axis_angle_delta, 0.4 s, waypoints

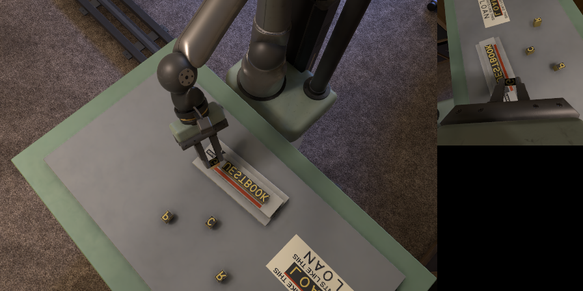R 418 171 951, 12 55 -82, 98 -21 0, 23. Base. Camera 602 386 1747, -25 -27 -93, -73 69 0

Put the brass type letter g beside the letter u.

position: -2.4 -0.1 -1.7; rotation: -0.01 0.01 1.00 16.8; gripper: 0.0
